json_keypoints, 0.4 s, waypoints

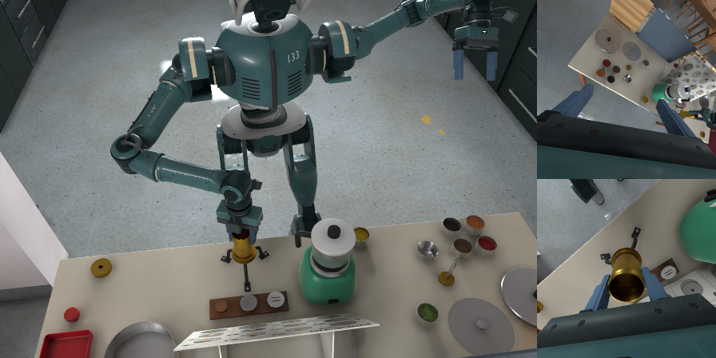R 463 -155 155, 0 0 -100, 47 88 0, 52. L 303 512 468, 63 -11 -77, 17 -95 27, 110. Base. Camera 1149 -191 1107, -68 11 -73, 19 98 -2
{"right": {"points": [463.1, -155.7, 275.1, 446.1, -187.0, 155.1, 479.5, -123.5, 155.2]}, "left": {"points": [227.7, 524.5, 561.0, 313.8, 450.0, 485.8, 291.8, 573.2, 450.8]}, "base": [0.0, 0.0, 0.000]}

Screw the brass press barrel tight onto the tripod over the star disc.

{"right": {"points": [462.9, -157.2, 275.5, 432.2, -161.9, 155.6, 492.7, -150.4, 155.5]}, "left": {"points": [227.6, 524.2, 561.1, 313.7, 449.7, 485.9, 291.7, 573.0, 450.9]}, "base": [0.2, 0.3, 0.000]}
